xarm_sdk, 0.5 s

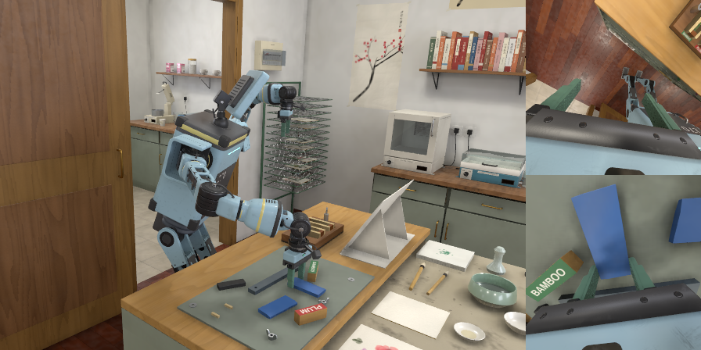R 537 -473 25, 0 0 -100, -39 -92 0, 53. L 305 373 402, 0 0 -100, 0 -100 0, 110. Base. Camera 717 -1746 742, -23 94 -26, 97 25 4
right.set_servo_cartesian([536.6, -473.1, 24.9, -179.9, 0.1, -23.0])
right.set_gripper_position(410)
left.set_servo_cartesian([304.8, 372.8, 401.6, 180.0, 0.0, 0.0])
left.set_gripper_position(850)
base.move(0.0, 0.0, 0.0)

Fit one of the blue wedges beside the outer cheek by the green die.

right.set_servo_cartesian([537.4, -473.8, 72.4, -179.9, 0.1, -23.0])
right.set_gripper_position(350)
left.set_servo_cartesian([304.6, 372.9, 401.7, 180.0, -0.1, 0.0])
